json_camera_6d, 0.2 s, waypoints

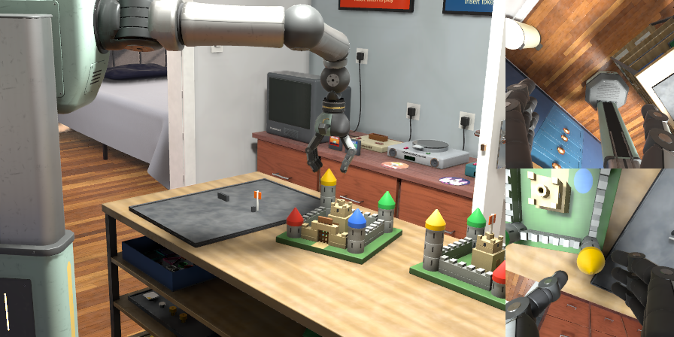R 208 -8 1752, -2 96 27, -94 -11 32, 54, tips 0 -37 144, 23 35 146, 0 35 146, -23 34 146. L -684 -333 1915, -1 97 26, 99 4 -10, 126, tips 0 76 145, 23 -74 147, 0 -74 147, -23 -74 147. Base. Camera 613, 1 -96 -26
{"right": {"position": [0.208, -0.008, 1.752], "rotation": [-0.341, 0.244, -0.908, -0.940, -0.111, 0.323], "gripper": 0.054, "thumb": [0.000, -0.037, 0.144], "index": [0.023, 0.035, 0.146], "middle": [0.000, 0.035, 0.146], "ring": [-0.023, 0.034, 0.146]}, "left": {"position": [-0.684, -0.333, 1.915], "rotation": [0.110, -0.258, 0.960, 0.994, 0.040, -0.103], "gripper": 0.126, "thumb": [0.000, 0.076, 0.145], "index": [0.023, -0.074, 0.147], "middle": [0.000, -0.074, 0.147], "ring": [-0.023, -0.074, 0.147]}, "base": [0.000, 0.000, 0.000]}

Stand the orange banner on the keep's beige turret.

{"right": {"position": [0.208, -0.024, 1.747], "rotation": [-0.340, 0.241, -0.909, -0.940, -0.111, 0.322], "gripper": 0.054, "thumb": [0.000, -0.037, 0.144], "index": [0.023, 0.035, 0.147], "middle": [0.000, 0.035, 0.147], "ring": [-0.023, 0.035, 0.146]}, "left": {"position": [-0.685, -0.333, 1.914], "rotation": [0.110, -0.259, 0.960, 0.994, 0.039, -0.103], "gripper": 0.126, "thumb": [0.000, 0.076, 0.145], "index": [0.023, -0.074, 0.147], "middle": [0.000, -0.074, 0.147], "ring": [-0.023, -0.074, 0.147]}, "base": [0.000, 0.000, 0.000]}
